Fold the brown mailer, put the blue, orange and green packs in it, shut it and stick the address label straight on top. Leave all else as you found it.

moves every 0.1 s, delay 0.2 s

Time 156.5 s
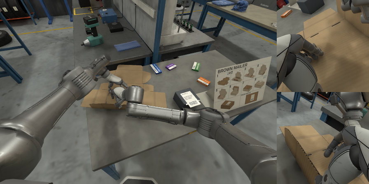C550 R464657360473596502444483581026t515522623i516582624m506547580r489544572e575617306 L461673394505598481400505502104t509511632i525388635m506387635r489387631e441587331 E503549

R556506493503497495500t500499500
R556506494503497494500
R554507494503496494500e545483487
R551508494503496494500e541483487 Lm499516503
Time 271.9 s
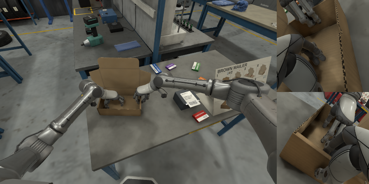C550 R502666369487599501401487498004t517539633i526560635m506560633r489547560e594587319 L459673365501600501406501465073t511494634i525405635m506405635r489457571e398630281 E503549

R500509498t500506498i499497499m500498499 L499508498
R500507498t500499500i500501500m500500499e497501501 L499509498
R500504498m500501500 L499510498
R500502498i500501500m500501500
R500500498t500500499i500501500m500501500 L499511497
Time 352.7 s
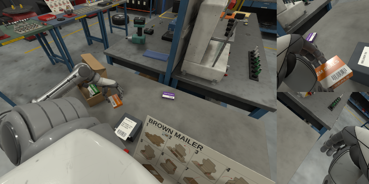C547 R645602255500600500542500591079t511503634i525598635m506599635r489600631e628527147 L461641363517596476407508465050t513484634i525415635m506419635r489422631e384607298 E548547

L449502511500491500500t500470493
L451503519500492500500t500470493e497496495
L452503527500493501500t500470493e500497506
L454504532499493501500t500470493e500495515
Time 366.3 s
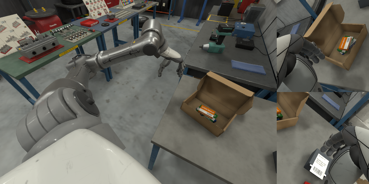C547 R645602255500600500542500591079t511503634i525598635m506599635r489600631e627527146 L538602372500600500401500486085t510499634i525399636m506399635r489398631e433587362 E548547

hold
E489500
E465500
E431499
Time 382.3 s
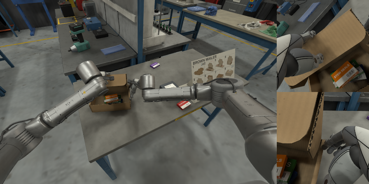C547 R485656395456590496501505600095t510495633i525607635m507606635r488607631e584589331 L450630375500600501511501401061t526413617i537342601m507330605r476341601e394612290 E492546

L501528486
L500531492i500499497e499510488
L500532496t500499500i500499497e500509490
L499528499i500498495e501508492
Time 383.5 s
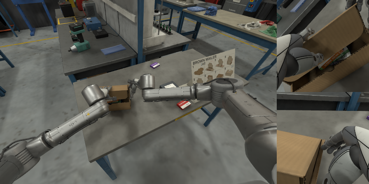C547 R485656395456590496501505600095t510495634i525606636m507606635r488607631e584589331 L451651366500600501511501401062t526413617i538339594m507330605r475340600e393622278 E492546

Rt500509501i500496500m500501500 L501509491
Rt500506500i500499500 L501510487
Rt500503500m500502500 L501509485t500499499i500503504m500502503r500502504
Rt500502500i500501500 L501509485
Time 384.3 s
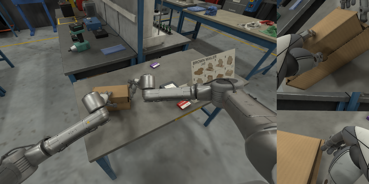C547 R485656395456590496501505600090t510497634i525603636m506604635r488607631e584589331 L452657359500600501511501401058t527410615i537343601m506330605r475341602e393626272 E492546

R502487498 L500516496i500499499
R508477500t500500499i500501500 L500510497r500499499
R514473500t500498499i500501500m500501500 Lm500503504r500499498
R518473501e517479501
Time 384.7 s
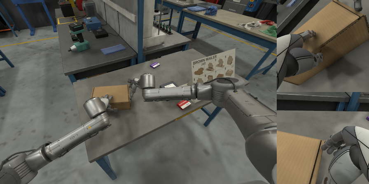C547 R485654395457590496501505600091t510497635i525605635m506605635r488607631e585588331 L452663357500600501511501401059t526412616i537343601m506329604r475342603e394628268 E492546

R514482500e511484501 Lm500504505
Re504492501 Lm500504506r500499499
R500499499500500500500
hold
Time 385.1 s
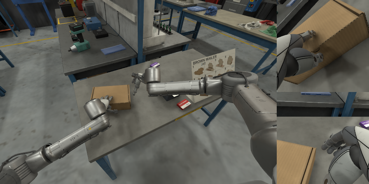C547 R491644396456590497501504600094t510496634i525606635m507606635r488607631e591581331 L452664357500600501511501401060t526412616i537342601m506329603r475341601e393628268 E492546

Lm500505506
L500499499500500500500m499505506
hold
hold
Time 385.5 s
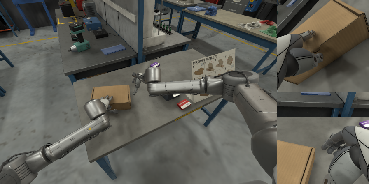C547 R491644396456590497501504600094t510496634i525606635m507606635r488607631e592581331 L452664357500600501511501401059t526412616i537342601m506330604r475340601e394628268 E492546

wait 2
R499500499
R495504498 L500502500498500500500m500503504
R493507497 L500503500
R501497498
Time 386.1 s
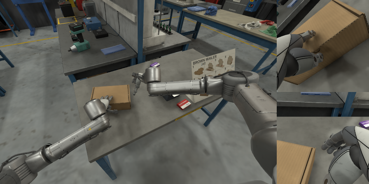C547 R491644396456590497501504600094t510496634i525606635m507606635r488607631e591581331 L452664357500600502511502401059t526412616i537342601m506331606r475340601e393628268 E492546

R512485500 L500503500498499499500
R512484501 L500502500
R506493500 L500502499497500500500
hold
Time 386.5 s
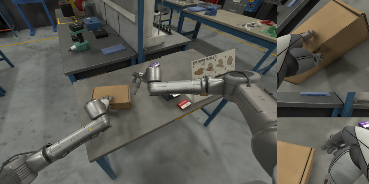C547 R493642396456590497501504600094t510496634i525606635m507606635r488607631e592581331 L452664357500600502512502401059t526412616i537342601m506330605r475340601e394629268 E492546

Lm500504506
hold
hold
Ri499501500m500499500
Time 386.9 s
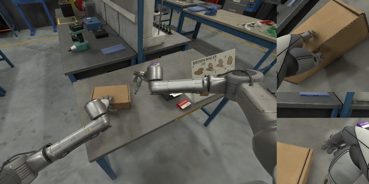C547 R493642396456590497501504600094t510496634i525606635m507606635r488607631e593579331 L452664357500600501511502401059t526412616i537342601m506330604r475340601e394629268 E492546

Rt500499500i498502500m499485498r500492500 Lm500505506
Rt499497500i494504500m499456482r499463492
Rt499495499i493505499m499448461r500442468
Ri494504499m501459450r500447449
Rt500497499m501482464r502473450 Lm500505507
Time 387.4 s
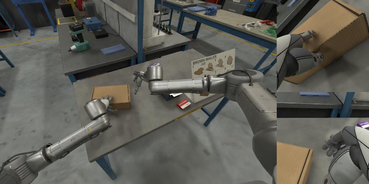C547 R493642396456590497501504600088t509494634i523609635m506588632r488595631e593579331 L452664357499600502511502401059t526412616i537342601m506330605r475340601e394629268 E492546

Rm501495483
Rt500499500m500499494r501501489
Rr500501496
R511499498503499500500t501507501i499496501 L500495498
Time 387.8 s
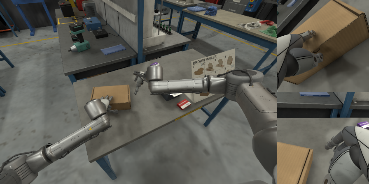C547 R493642396456590497501504600073t509490633i517613634m506547583r489543575e593579331 L452664357499600502511502401059t526412616i537342601m506330605r475340601e394629268 E492546

R531499494508497499500t502511501i500493501r500500499e528501486 L500483494m500505506
R549499490511496498500t502513501i500490501 L497475494497502500500
R556499488512495498500t502512500i500490500 L492472497497505500500m500500499
R555499488512494499500t502511500i500490500 L482477502497510501500m500496495
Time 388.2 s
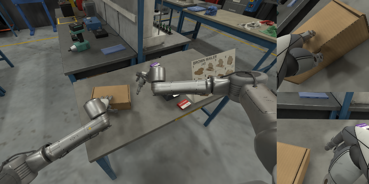C547 R499641395457590501500499600066t510496634i516608635m506547580r489544571e599580328 L452662356500600500511501401057t526412616i537342601m506334610r475340601e394628268 E492546

R554500489513494499500t502511500i500490500e543503464 L472484508496514502500m500495494
R553500490513495498500t502511500i500490500 L466489513495517502500
R554500490512495498500t502511500i500489500 L464490515495518502500
R554501489512495499500t502509500i500489500 L465490514495518502500
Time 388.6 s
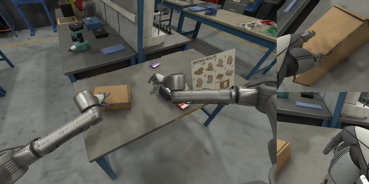C547 R523641391459590515491479597043t512512634i517594635m506547580r489544571e622581312 L444653357497600496496496400059t526411616i537342601m506331606r475340601e382618271 E492546

R555500489513494499500t500501500i500497500 L465489513495517502500
R555500489513494499500t500511498i501487498m501500498r500500498 L465489513496517502500
R554500490513495499500t500497500i500498500m501500500r500499500 L465490513496517503500
R552502491512495499500t500501500i500497500 L464490514495518503500
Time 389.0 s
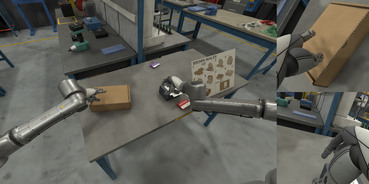C547 R542641389460588526484465592028t514521634i517584635m506547580r489544571e632583298 L431649362493599490473488404059t526411616i537342601m506330605r475340601e374608273 E492546

R550504492512495499500t500505500i500494500m499500500r500500501 L465490514495518502500
R541510495510496499500t501518497i502481496m500500497r500500497 L465490514496517502500
R529519499507498499500t500499500i499500500m500500501r500501500 L466490513496517502500
R514527504504499499500i499508501 L464490513495517503500
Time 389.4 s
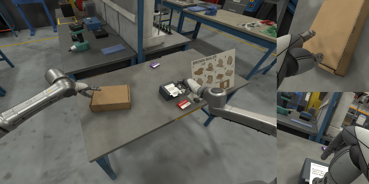C547 R563641386459583538477450584024t514522634i517578635m507547580r489543571e639594277 L417646368486598486451480415059t526411616i537342601m506330605r475340601e368596277 E492546

R502534509t498489502m500500502r500500502 L465491513495518502500
R497530508 L465491513496518502500
R497515504 L466490513496518503500
L466490512495517503500
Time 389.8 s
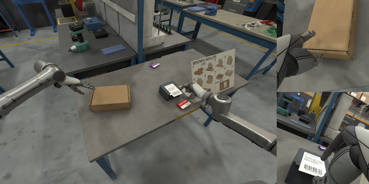C547 R570651388459581542474446580024t514523634i516579635m507547580r489544571e633610270 L402642373479596484432474432059t526411616i537342601m506330605r475340601e368586283 E492546

L466489512495517503500
L473492509497514503500
L487495505
L497498500499502501500
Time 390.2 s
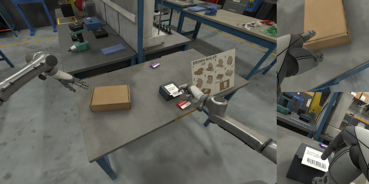C547 R570655389459581542474445580025t514522634i516580635m507547580r489543571e630614270 L386638379471594484417467455059t526411616i537342601m506330605r475340601e373578293 E492546

hold
hold
hold
hold
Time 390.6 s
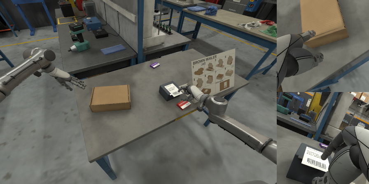C547 R570655389459581542474445580025t514522634i516580635m507547580r489543571e630614269 L385637380470594484416466459059t526411616i537342601m506330605r475340601e374578294 E492546

hold
hold
R499498499
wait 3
R497500505t501505500i500497500
R494501511t501507500i500495500
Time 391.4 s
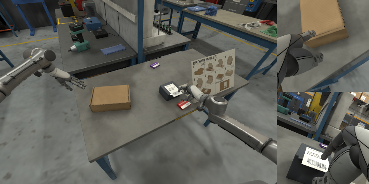C547 R570655389459581542474445580025t514522634i516580635m507547580r489543571e630614270 L385637380470594483416465459059t526411616i537342601m506330605r475340601e374578294 E492546

R492501515
R493500514t501505500i500495500
R495499508t501504500i500495500
Rt500501500i500495500
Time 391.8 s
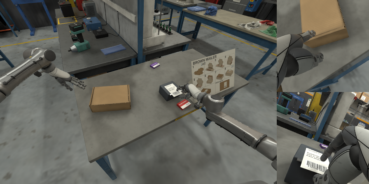C547 R567656394459581542474445580017t515528634i517575635m507547580r489543571e628614273 L385637380470594483416465459059t526411616i537342601m506330605r475340601e374578294 E492546

R500498499t500498500i500495500
Ri500495500
Ri500495500
Ri500495500
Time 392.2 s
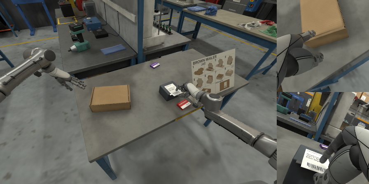C547 R567656395459581542474445580013t515529634i517570636m507547580r489543571e627614276 L385637380470594484416465459059t526411616i537342601m506330605r475340601e374578293 E492546

Ri500495500
Ri501495500 L500499499
Ri501494500
Ri501494500
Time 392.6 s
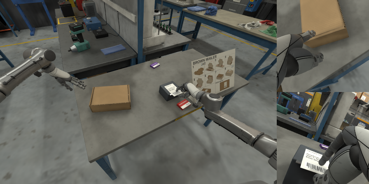C547 R567656395459581542474445580011t515528634i517564636m507547580r489543571e627614276 L385637380470594483416465459059t526411616i537342601m506330605r475340601e374578293 E492546

Ri500494500
Rt500504499i500497499
Rt501509499i501494498m500500499r500500499
R500498499t501504500i501498499m500500501r500501500
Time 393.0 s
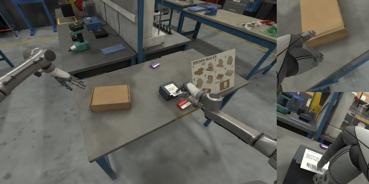C547 R567656395459581542474445580008t515528634i518557636m507547580r489543571e627614276 L385637380470594483416465459059t526411616i537342601m506330605r475340601e374578294 E492546

R500492499t501504501i500502501r500501500
R499485500t500502499i500498499m500500501
R499480501t500507498i501492497m500500498r500500498
R499478501t501507498i502489496m500500496r500500497
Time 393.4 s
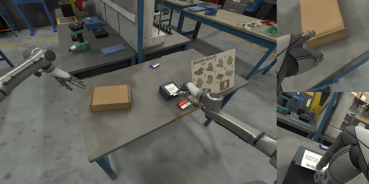C547 R567654395459581542474445580000t516533634i519553635m507547581r489544571e627614276 L385637380470594483416465459059t526411616i537342601m506330605r475340601e374578294 E492546

R498473502t501508498r500500497
R497468503t500505499i500497499m500500496r500500497
R497466505t500505499m500500497r500500497
R497466505t500504499i500498499m500500497r500500497
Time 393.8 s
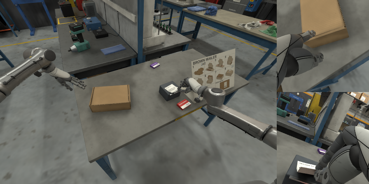C547 R566645396459581542474445580000t516535633i520548633m507547577r489544568e632606279 L385637380470594483416465459059t526411616i537342601m506330605r475340601e374578294 E492546

R497466505m500500497r500500497
R497466504m500500497r500501497
R497466504t500505499m500500497
R497468504i500499500m500501498
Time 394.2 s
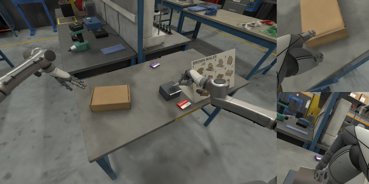C547 R565631399459581542474445580000t516535634i519547633m507547573r489544565e637593284 L385637380470594483416465459059t526411616i537342601m506330605r475340601e374578293 E492546

R498478502
R499490500
hold
hold
